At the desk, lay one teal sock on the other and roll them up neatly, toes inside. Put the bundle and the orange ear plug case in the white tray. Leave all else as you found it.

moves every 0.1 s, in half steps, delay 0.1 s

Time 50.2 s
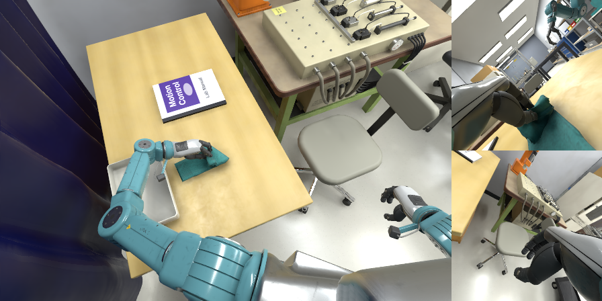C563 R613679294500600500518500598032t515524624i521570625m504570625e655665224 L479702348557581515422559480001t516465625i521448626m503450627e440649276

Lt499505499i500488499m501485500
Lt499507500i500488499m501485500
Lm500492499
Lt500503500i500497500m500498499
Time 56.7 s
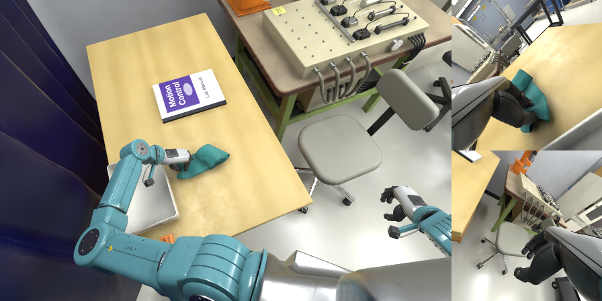C563 R613679294500600500518500598032t515524624i521570625m504570625e655665224 L458707338502600501409502458003t515467625i523451625m504447626e432643262

L525460511492500517500
L530460515490500519500
L538458518490500519500
L547458521490500519500
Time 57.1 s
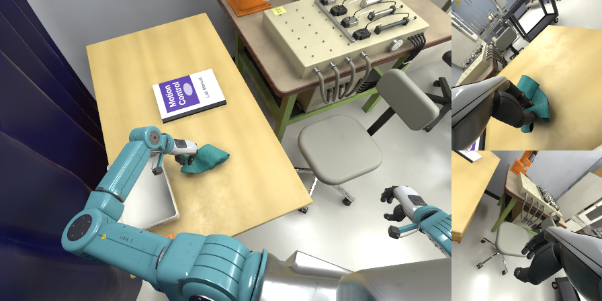C563 R613679294500600500518500598032t515524624i521570625m504570625e655665224 L463698341489599495410487458003t515467625i523451625m504447626e429634268

L551464522490500519500e511466561
L549472522490500519500e524504554
L551482522490500521500e538538552
L559494525491500523500e558558562
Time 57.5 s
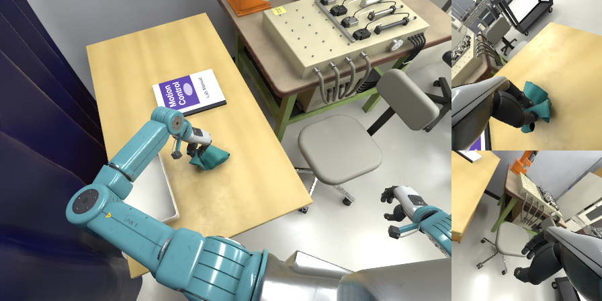C563 R613679294500600500518500598032t515524624i521570625m504570625e655665224 L472691345474596487413471459003t515467625i523451625m504447626e431628279

L566504531491500523500
L566512533491500523500
L564518531491500523500e580536565
L555520526490502521500e575524558
